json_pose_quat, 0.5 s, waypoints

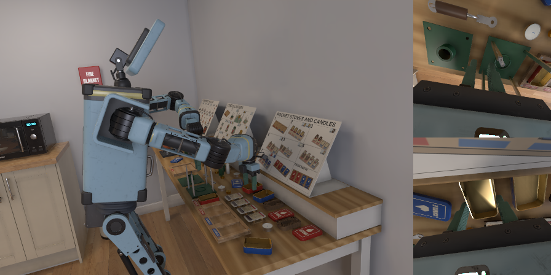R 542 -113 836, 0 0 -100, 15 -99 0, 55. L 349 101 908, -1 0 -100, 2 -100 0, 23. Base. Camera 2 -1222 1386, 29 93 -23, 94 -32 -10
{"right": {"position": [0.542, -0.113, 0.836], "rotation": [0.001, 0.997, 0.074, -0.002], "gripper": 0.055}, "left": {"position": [0.349, 0.101, 0.908], "rotation": [0.001, 1.000, 0.012, -0.006], "gripper": 0.023}, "base": [0.000, 0.000, 0.000]}

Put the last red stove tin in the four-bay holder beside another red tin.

{"right": {"position": [0.471, -0.133, 0.884], "rotation": [0.002, 0.999, 0.052, -0.002], "gripper": 0.047}, "left": {"position": [0.349, 0.100, 0.908]}}
